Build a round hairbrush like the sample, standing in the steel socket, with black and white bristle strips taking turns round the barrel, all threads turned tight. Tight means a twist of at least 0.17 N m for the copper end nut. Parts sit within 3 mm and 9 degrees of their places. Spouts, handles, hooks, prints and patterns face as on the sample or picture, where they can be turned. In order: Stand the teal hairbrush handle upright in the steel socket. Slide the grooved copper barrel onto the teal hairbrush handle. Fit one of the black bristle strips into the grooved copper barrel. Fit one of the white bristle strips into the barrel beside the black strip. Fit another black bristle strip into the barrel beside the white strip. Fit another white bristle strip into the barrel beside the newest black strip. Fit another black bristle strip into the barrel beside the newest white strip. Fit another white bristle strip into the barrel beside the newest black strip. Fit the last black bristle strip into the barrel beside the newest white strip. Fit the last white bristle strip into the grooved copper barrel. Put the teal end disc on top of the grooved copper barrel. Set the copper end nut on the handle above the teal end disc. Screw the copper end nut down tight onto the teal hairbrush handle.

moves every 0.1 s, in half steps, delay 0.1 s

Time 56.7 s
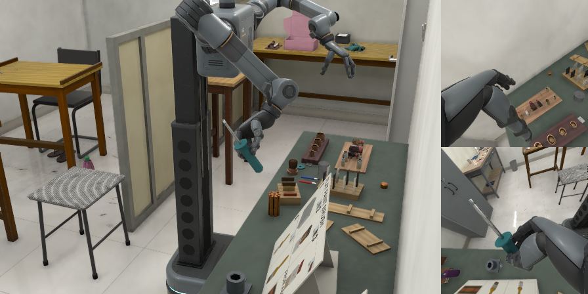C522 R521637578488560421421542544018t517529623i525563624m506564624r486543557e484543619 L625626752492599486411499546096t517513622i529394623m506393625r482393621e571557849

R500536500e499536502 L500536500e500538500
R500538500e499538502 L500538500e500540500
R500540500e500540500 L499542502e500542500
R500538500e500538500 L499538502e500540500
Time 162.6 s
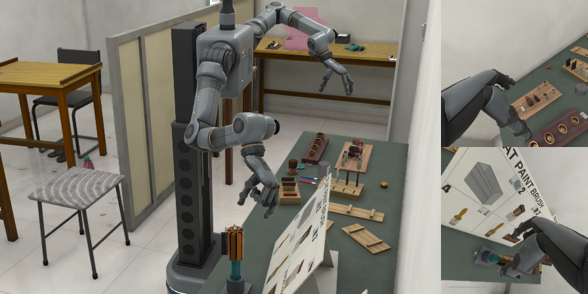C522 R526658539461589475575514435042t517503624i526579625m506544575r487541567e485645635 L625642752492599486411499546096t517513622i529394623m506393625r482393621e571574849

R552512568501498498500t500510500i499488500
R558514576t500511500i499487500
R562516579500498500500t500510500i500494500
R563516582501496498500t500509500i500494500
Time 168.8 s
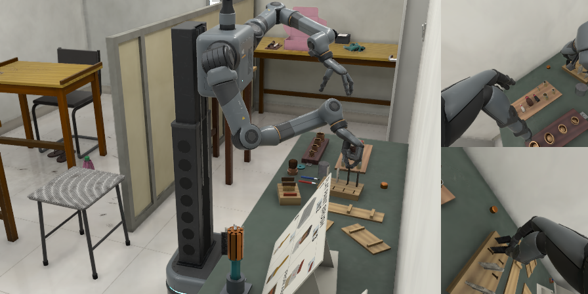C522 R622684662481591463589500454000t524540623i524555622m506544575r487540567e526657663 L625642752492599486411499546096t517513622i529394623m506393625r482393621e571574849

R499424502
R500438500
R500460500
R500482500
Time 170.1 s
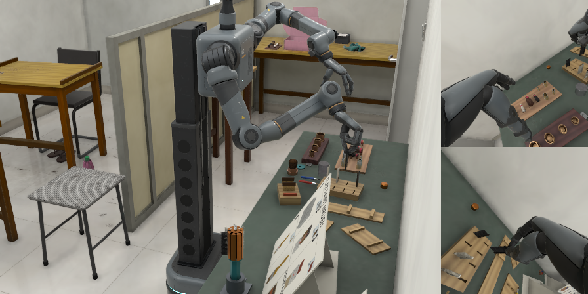C522 R615668653479591464586500449000t524540623i524555622m506544575r487540567e525656659 L625642752492599486411499546096t517513622i529394623m506393625r482393621e571573849

R438478414501514498500
R441478413501514498500
R441478413500514500500e455494468
R441480413500514500500
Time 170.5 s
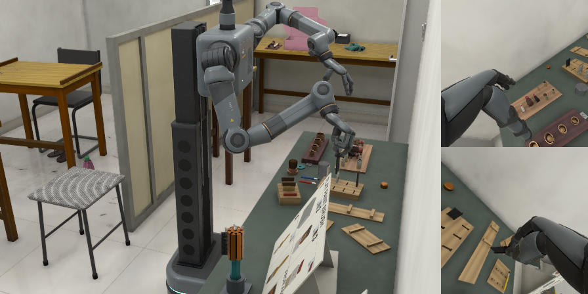C522 R601662632476591467579499439000t524540623i524555622m506544575r487540567e512657651 L625642752492599486411499546096t517513622i529394623m506393625r482393621e571573849

R441480413498512499500
R440480415498512499500
R438480414500514500500
R438480414500514500500
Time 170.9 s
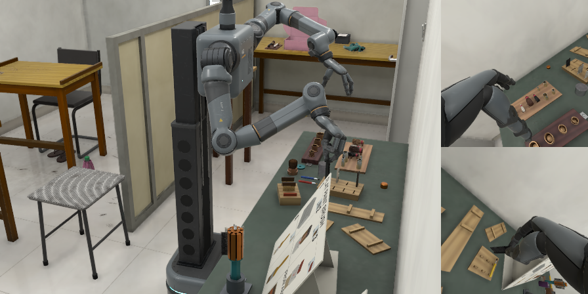C522 R587658612473592470573499432000t524540623i524555622m506544575r487540567e502655647 L625642752492599486411499546096t517513622i529394623m506393625r482393621e571573849

R439478412498514499500
R441478413498514499500
R440478415498514499500e471486479
R438476416498514499500e472484477
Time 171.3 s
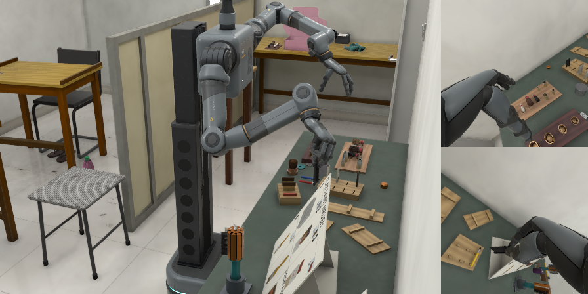C522 R573653593471592473565498424000t524540623i524555622m506544575r487540567e496653643 L625642752492599486411499546096t517513622i529394623m506393625r482393621e571573849

R440476417500514500500
R440476417500514500500
R439474419498514499500
R438472416498516499500
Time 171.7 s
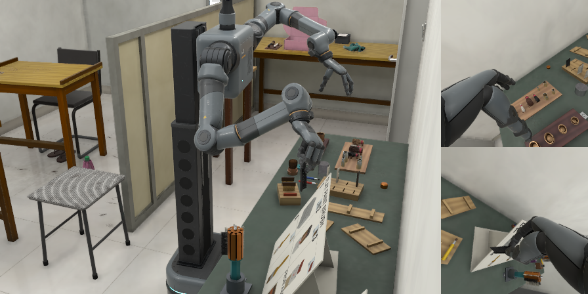C522 R560648575468592476557498418000t524540623i524555622m506544575r487540567e492649638 L625642752492599486411499546096t517513622i529394623m506393625r482393621e571574849

R437472418500516500500
R437472418500516500500
R437472418498518499500
R439470419498518499500
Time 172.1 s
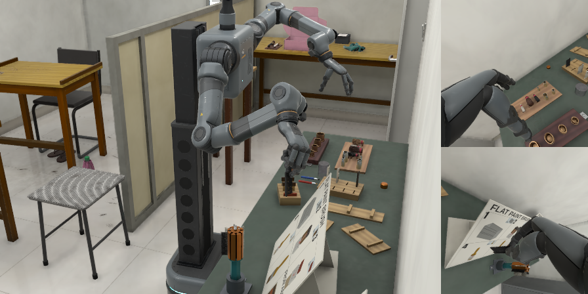C522 R547642559466592480548498412000t524540623i524555622m506544575r487540567e491646634 L625642752492599486411499546096t517513622i529394623m506393625r482393621e571574849

R438470421499520502500e498462466
R437472420501522502500
R435476418501524502500
R435482419499524502500
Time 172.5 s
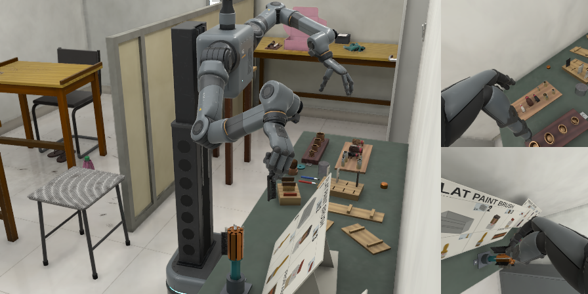C522 R531635539463592487531500405000t524540623i524555622m506544575r487540567e492635625 L625642752492599486411499546096t517513622i529394623m506393625r482393621e571573849

R438490423499526502500
R446500431501526502500
R461516449501520502500
R475530465499512502500
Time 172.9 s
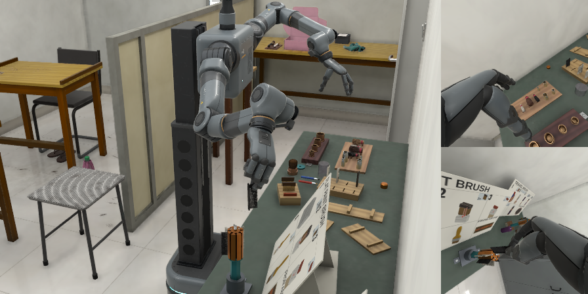C522 R519634524460591495514501401000t524540623i524555622m506544575r487540567e494628620 L625642752492599486411499546096t517513622i529394623m506393625r482393621e571573849

R488534484499506502500
R497528497
R500518500
R500506500498500499500
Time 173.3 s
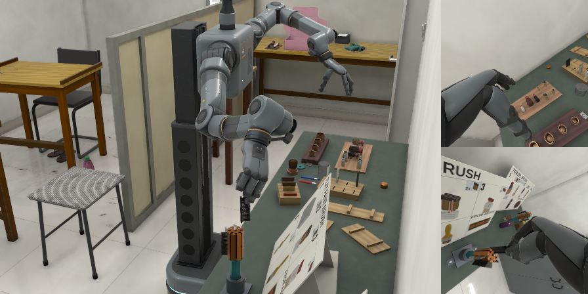C522 R516641520459591498508502400000t524540623i524555622m506544575r487540567e495627619 L625642752492599486411499546096t517513622i529394623m506393625r482393621e571573849

hold
hold
hold
R502504501499502504500
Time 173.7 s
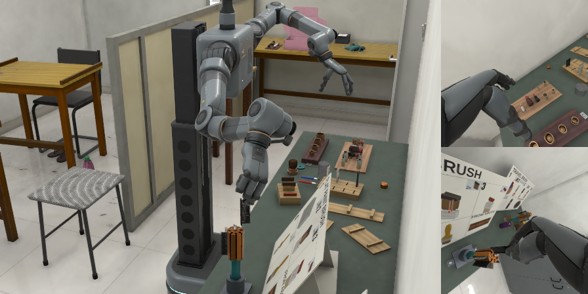C522 R516641520459591498508501400000t524540623i524555622m506544575r487540567e495628619 L625642752492599486411499546096t517513622i529394623m506393625r482393621e571573849

R504508499498506506500
R504512499498510508500
R504514499500508508500
R502514499501504504500
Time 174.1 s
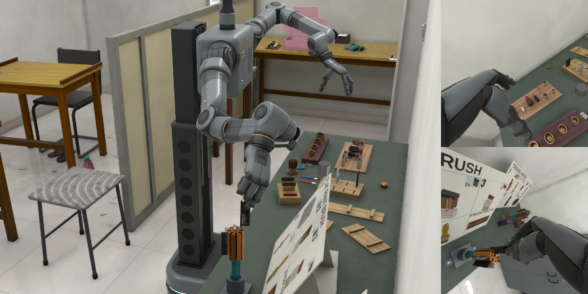C522 R516643520455589499503500400000t524540623i524555622m506544575r487540567e497627619 L625642752492599486411499546096t517513622i529394623m506393625r482393621e571573849

R501512498499502502500
R500512500
R499508502
R499506502
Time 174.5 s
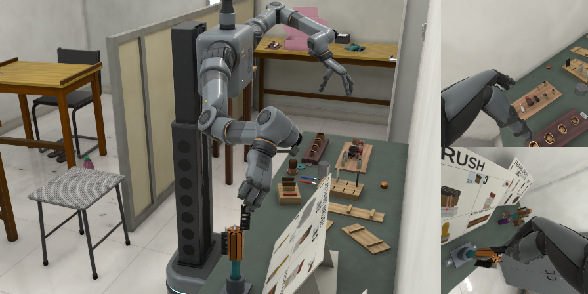C522 R516646519453588500501500400000t524540623i524555622m506544575r487540567e497628619 L625642752492599486411499546096t517513622i529394623m506393625r482393621e571573849

R500502500
hold
hold
hold
R499508502501498498500
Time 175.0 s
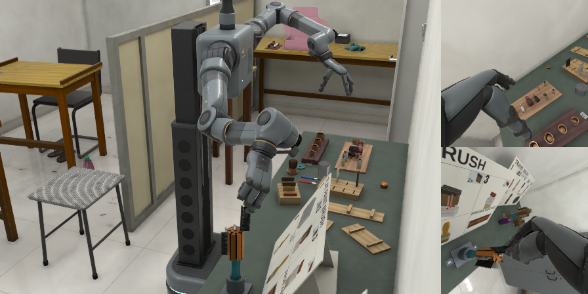C522 R516646519453588500502500400000t524540623i524555622m506544575r487540567e497628620 L625642752492599486411499546096t517513622i529394623m506393625r482393621e571573849

R499516502501494498500
R499518504500484500500
R498514506500476500500
R496514507500474500500
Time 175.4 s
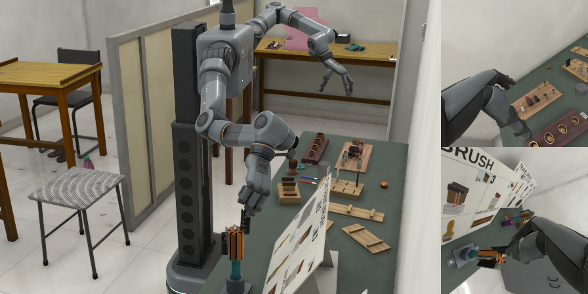C522 R516650520454589495513501401000t524540623i524555622m506544575r487540567e494631622 L625642752492599486411499546096t517513622i529394623m506393625r482393621e571573849

R496514507500476500500
R498512508500478500500
R498512506500478500500e469510512
R498512506500478500500
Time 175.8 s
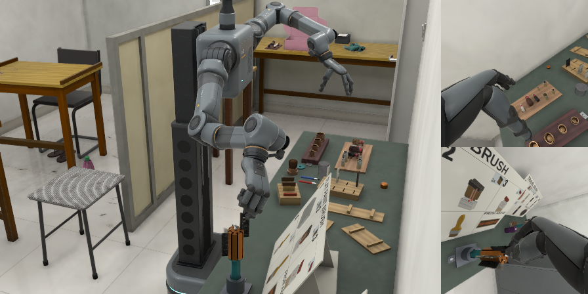C522 R516653521456589486530501405000t524540623i524555622m506544575r487540567e487634625 L625642752492599486411499546096t517513622i529394623m506393625r482393621e571574849

R496510505500480500500
R496512505501478498500
R496514507501476498500
R496512507500478500500
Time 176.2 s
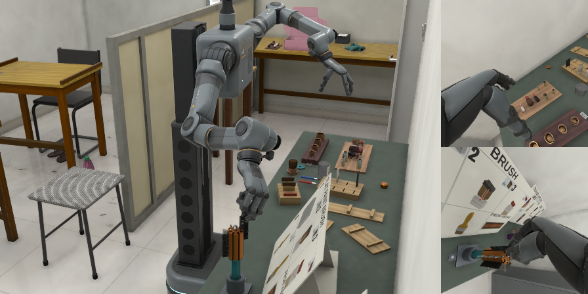C522 R515655522459589480544501410000t524540623i524555622m506544575r487540567e483636627 L625642752492599486411499546096t517513622i529394623m506393625r482393621e571574849

R496510505500480500500
R496512505500478500500
R496512505500478500500
R496512505500478500500
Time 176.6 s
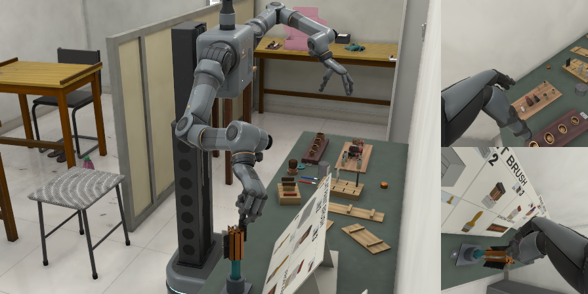C522 R515658523463589473561501420000t524540623i524555622m506544575r487540567e477638630 L625642752492599486411499546096t517513622i529394623m506393625r482393621e571574849

R494512505500476500500
R494514505500474500500
R494516505501476498500
R495518503500482500500
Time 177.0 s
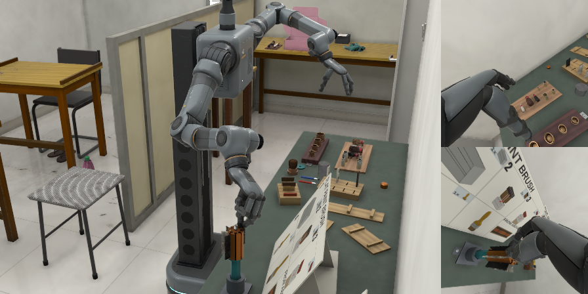C522 R514661524469589466574501433000t524540623i524555622m506544575r487540567e472638632 L625642752492599486411499546096t517513622i529394623m506393625r482393621e571574849

R498518501500490500500
R499512502500496500500
hold
hold
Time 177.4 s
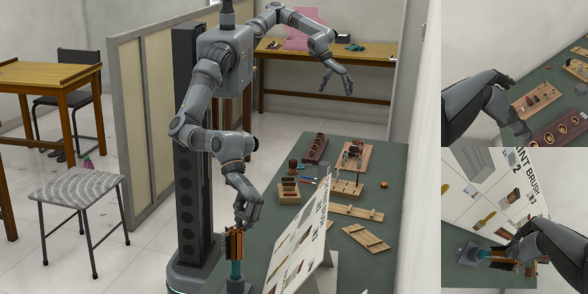C522 R514664524470589465578501437000t524540623i524555622m506544575r487540567e471638633 L625642752492599486411499546096t517513622i529394623m506393625r482393621e571574849

hold
Rt499495500i500502500
R500500500
Ri500502500
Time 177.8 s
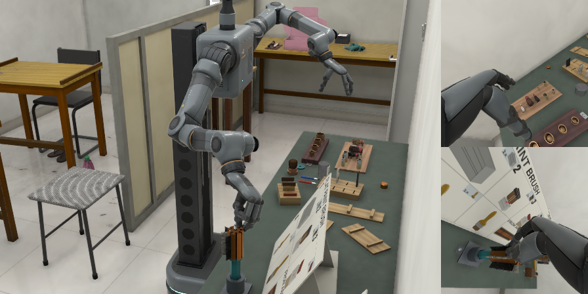C522 R514664524470589465577501437000t523537623i524556622m506544575r487540567e471638633 L625642752492599486411499546096t517513622i529394623m506393625r482393621e571574849

Rt499496501i500503501
Rt500499501i500504502
Ri500501501
Rt500501500i500500501
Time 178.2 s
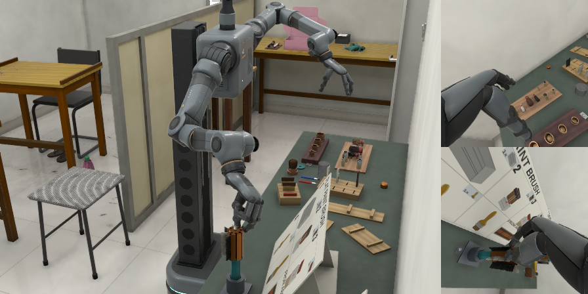C522 R514664524470589465577501437001t523534624i525559624m506544575r487540567e472638633 L625642752492599486411499546096t517513622i529394623m506393625r482393621e571574849

Ri500500501
Ri500500501
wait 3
R499492502
R501484502
R505474506
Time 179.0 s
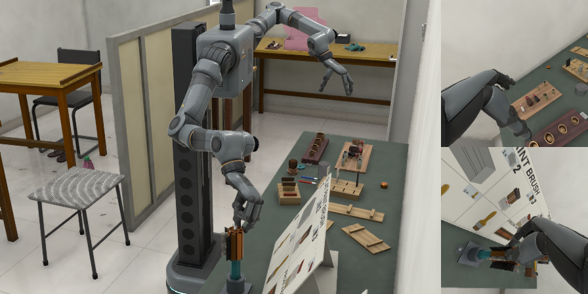C522 R514663524470589465577501437000t523535624i525559625m506544575r487540567e471638633 L625642752492599486411499546096t517513622i529394623m506393625r482393621e571574849

R506468508
R505472506
R503482503
R501492502
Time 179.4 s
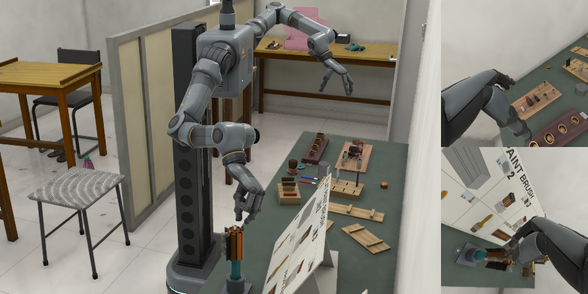C522 R515657526470589465577501437000t523535624i525559625m506544575r487540567e471637632 L625642752492599486411499546096t517513622i529394623m506393625r482393621e571574849

hold
R500500500
hold
Rt494496499i500503500
Rt494491499i501508500
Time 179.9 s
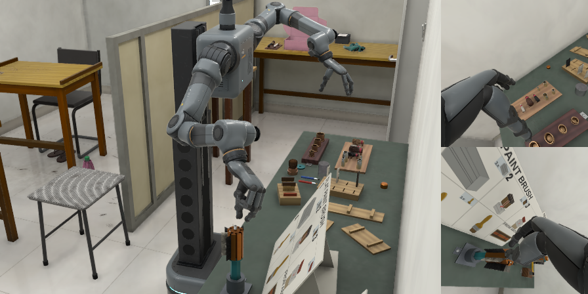C522 R515656526470589465577501437001t521534624i525559625m506544575r487540567e471637632 L625642752492599486411499546096t517513622i529394623m506393625r482393621e571574849

Rt495486500i501513501
Rt498483500i501516500
Rt500482500i502517500
Rt500482500i502518500
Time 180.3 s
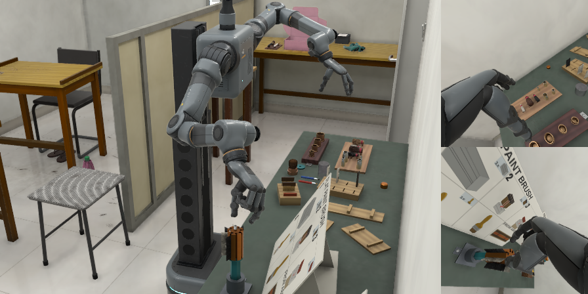C522 R515656526470589465577501437027t517516624i526577625m506544575r487540567e471637632 L625642752492599486411499546096t517513622i529394623m506393625r482393621e571574849

Rt500482500i501518500
Rt500484500i501517500
Rt500486499i501513499
Rt501491499i501508499
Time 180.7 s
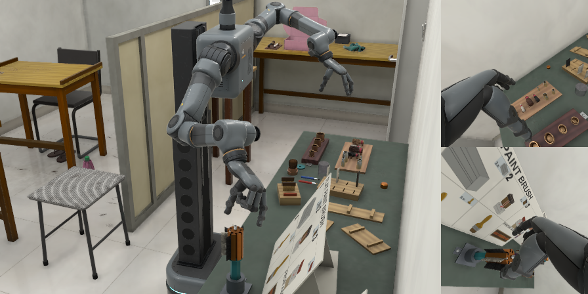C522 R515656526470589465577501437056t517498624i528597625m506544575r487540567e471637632 L625642752492599486411499546096t517513622i529394623m506393625r482393621e571574849

Rt500492498i500505499
hold
Rt500496499i500503499
hold
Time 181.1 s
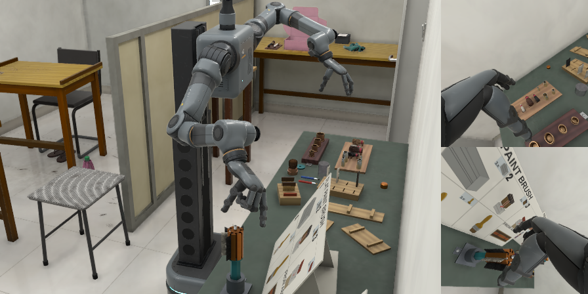C522 R515656526470589465577501437071t517487622i529605624m506544575r487540567e471637632 L625642752492599486411499546096t517513622i529394623m506393625r482393621e571574849

hold
R507500511t500505501i500497501
R516498524t500513502i499488502
R526498544t500518501i499483501
R537500557501498498500t500514501
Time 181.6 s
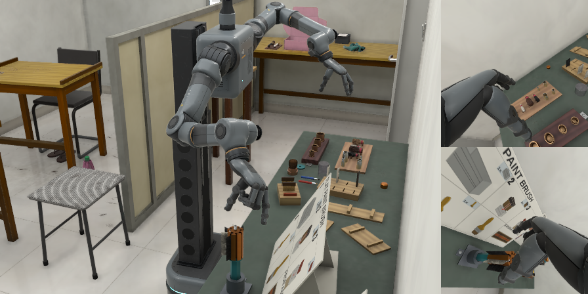C522 R517656529470589464577501437059t517495623i528597625m506544575r487540567e470638633 L625642752492599486411499546096t517513622i529394623m506393625r482393621e571574849

R539500558t500512500i499489500
R536500555t500512500i499489500
R539504564t500515500i499487500
R546504575500498500500i499488500
